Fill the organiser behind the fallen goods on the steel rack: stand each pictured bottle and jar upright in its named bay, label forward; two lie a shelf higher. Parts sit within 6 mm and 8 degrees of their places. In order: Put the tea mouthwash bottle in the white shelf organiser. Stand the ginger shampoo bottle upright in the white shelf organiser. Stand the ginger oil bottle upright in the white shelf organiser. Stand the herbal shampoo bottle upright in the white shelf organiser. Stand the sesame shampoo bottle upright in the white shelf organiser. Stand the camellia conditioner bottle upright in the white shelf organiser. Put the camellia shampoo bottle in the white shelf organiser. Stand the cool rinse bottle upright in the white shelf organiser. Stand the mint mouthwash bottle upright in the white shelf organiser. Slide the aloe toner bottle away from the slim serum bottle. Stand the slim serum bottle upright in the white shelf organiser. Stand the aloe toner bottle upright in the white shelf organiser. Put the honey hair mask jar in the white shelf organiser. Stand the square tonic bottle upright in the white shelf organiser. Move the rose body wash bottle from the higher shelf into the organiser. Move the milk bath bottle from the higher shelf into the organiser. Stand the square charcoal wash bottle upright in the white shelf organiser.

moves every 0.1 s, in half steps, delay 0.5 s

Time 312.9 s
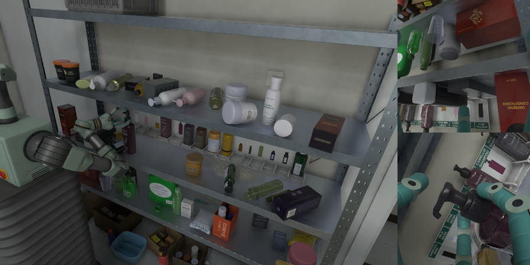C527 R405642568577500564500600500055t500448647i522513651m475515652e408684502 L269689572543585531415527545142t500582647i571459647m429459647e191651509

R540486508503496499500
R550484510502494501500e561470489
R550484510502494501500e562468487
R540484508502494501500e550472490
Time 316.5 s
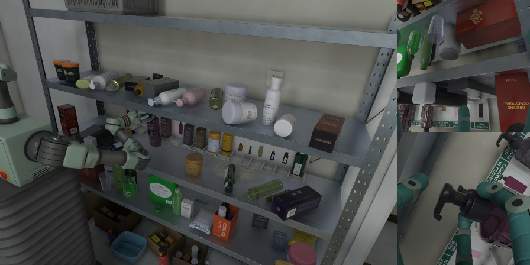C527 R437639587570493571504600506055t500448647i522513651m475515652e439663493 L269689573542585531415527545142t500582647i571459647m429459647e191651509

R563482546502494501500
R561480545503494499500
R559484544503494499500
R557490545501494498500
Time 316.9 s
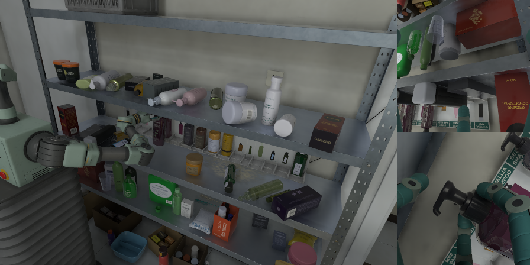C527 R450639597567493574503600506055t500448647i522513651m475515652e444653492 L269689572542585531415527545142t500582647i571459647m429459647e191651509

R556496547500494500500
R551500545
R544502540
R529500529
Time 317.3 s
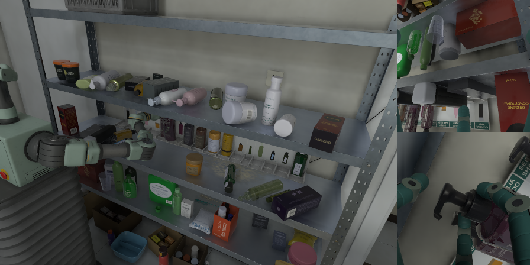C527 R461637605565493576503600506055t500448647i522513651m475515652e445649493 L269689573542585531414527545142t500582647i571459647m429459647e191651509

R519496517
R507494505
hold
hold
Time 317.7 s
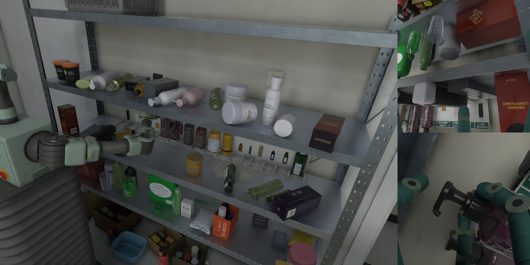C527 R471638614563493577503600506055t500448647i522513651m475515652e444644497 L269689572542585531414527545142t500582647i571459647m429459647e191651509

hold
hold
hold
hold
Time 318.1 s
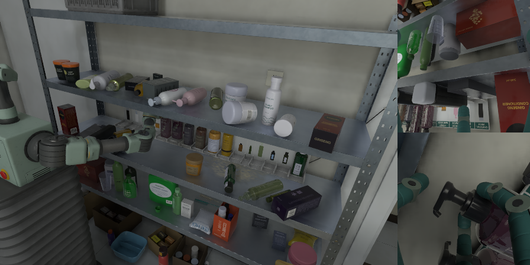C527 R474639618563494577503600506055t500448647i522513651m475515652e441643501 L269689573542585531415527545142t500582647i571459647m429459647e191651509

R498490495
R496490494
hold
hold
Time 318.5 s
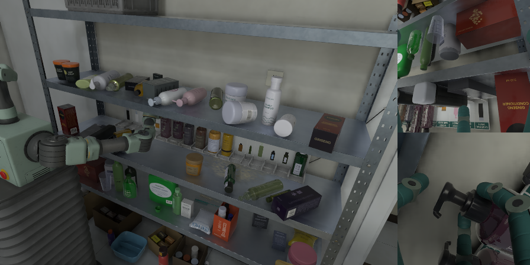C527 R474639618563494577503600506055t500448647i522513651m475515652e441643501 L269689572542585531415527545142t500582647i571459647m429459647e191651509

hold
hold
hold
hold
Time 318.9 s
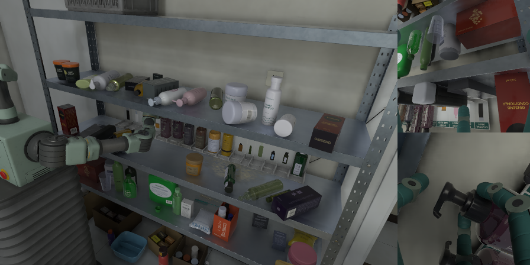C527 R474638618563494578503600506055t500448647i522513651m475515652e441642501 L269689573542585531415527545142t500582647i571459647m429459647e191651509

hold
hold
hold
hold
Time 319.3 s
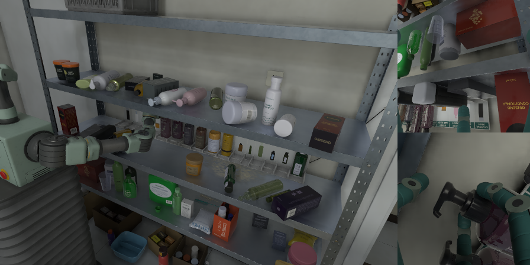C527 R474638618563494578503600506055t500448647i522513651m475515652e441642501 L269689573542585531415527545142t500582647i571459647m429459647e191651509

R500496496501502498500
R500498496500506500500
R500502496
R500502496502504501500
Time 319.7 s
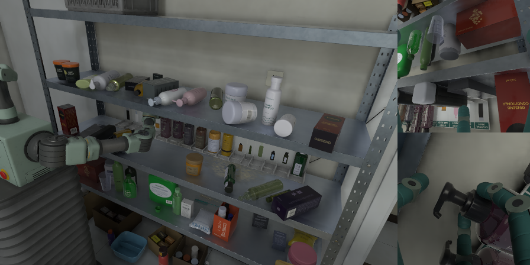C527 R474638618563494578503600506055t500448647i522513651m475515652e441643501 L269689573542585531415527545142t500582647i571459647m429459647e191651509

R500504494
R500504494
R500504494
R500504494
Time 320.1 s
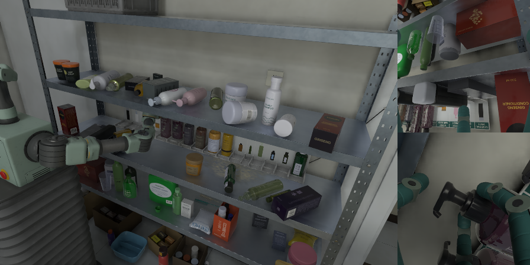C527 R474639618564494576503600506055t500448647i522513651m475515652e440643501 L269689572542585531415527545142t500582647i571459647m429459647e191651509

R498504495
R498504495
R498506495
R500506496
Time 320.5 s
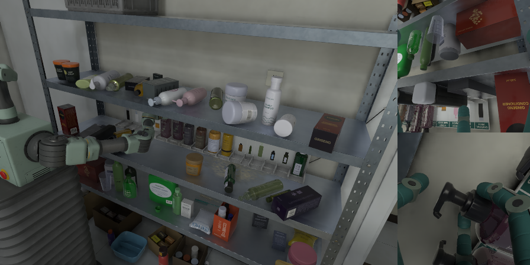C527 R474641618565494576503600506055t500448647i522513651m475515652e439644502 L269689573542585531415527545142t500582647i571459647m429459647e191651509

R500504496
R500500496
R500500494
R500492496
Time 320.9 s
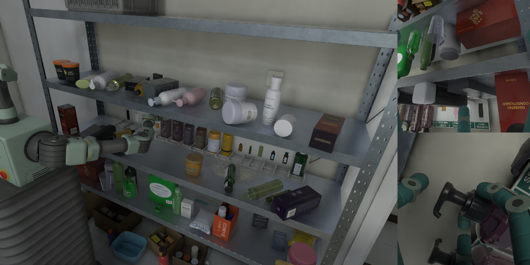C527 R474643618565494575503600506055t500448647i522513651m475515652e439645502 L269689573542585531415527545142t500582647i571459647m429459647e191651509

hold
hold
hold
hold
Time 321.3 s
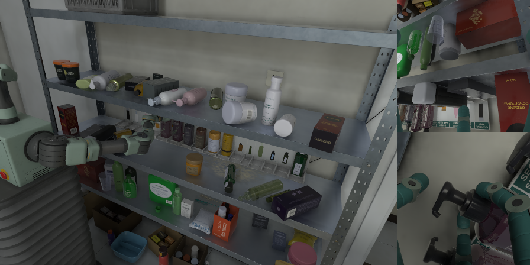C527 R474645618565493575503600506055t500448647i522512651m475514652e439646502 L269689572543585531415527545142t500582647i571459647m429459647e191651509

hold
Rt500502500i512507500m486508500
Ri511506499
Rm485508500
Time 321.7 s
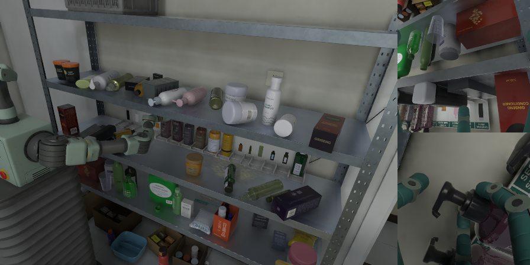C527 R474644618565494576503600506055t500448647i522512651m475514652e438646502 L269689573542585531415527545142t500582647i571459647m429459647e191651509

R500506496i507504498m489506498
Ri502502498m493504497
Ri500501498m495503497
Ri499500498m499501497
hold
